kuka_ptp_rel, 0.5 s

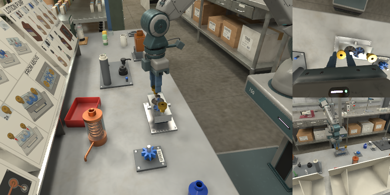R joints 29 36 36 98 -26 54 1, 582 -31 899, 0 0 -100, -27 96 0, 29. Torso joints 463. Base. Camera 681 594 1296, -8 -81 -57, -99 13 -4

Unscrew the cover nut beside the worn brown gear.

PTP_REL {A1 8.64, A2 5.11, A3 13.60, A4 0.04, A5 -10.37, A6 4.23, A7 -51.29}
GRIP(0.3)
